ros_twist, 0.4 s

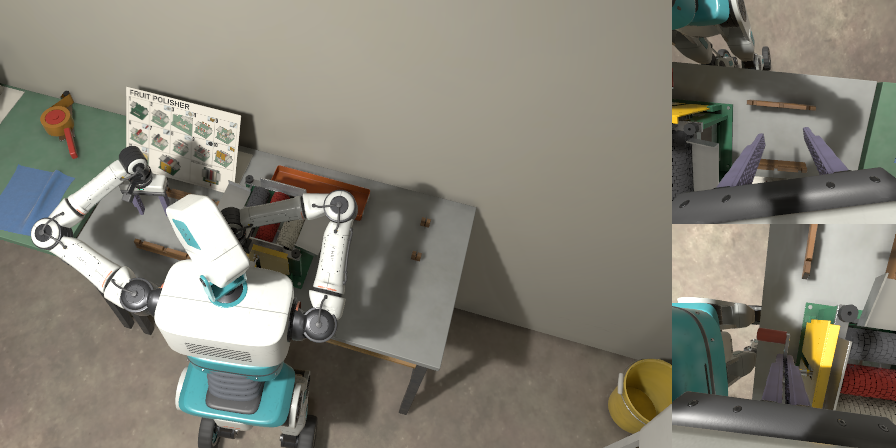R 272 40 147, 0 0 -100, 99 -16 0, 5. L 384 334 213, 0 0 -100, -9 100 0, 70. Base. Camera -559 -346 1832, 52 6 -85, 15 -99 2

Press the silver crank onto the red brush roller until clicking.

right_twist: {linear: {x: -0.002, y: 0.002, z: -0.041}, angular: {x: -0.01, y: 0.00, z: 0.01}}
right_gripper: {position: 0.000}
left_twist: {linear: {x: 0.000, y: 0.000, z: 0.000}, angular: {x: 0.00, y: 0.00, z: 0.00}}
left_gripper: {position: 0.070}
cmd_vel: {linear: {x: 0.000, y: 0.000}, angular: {z: 0.000}}
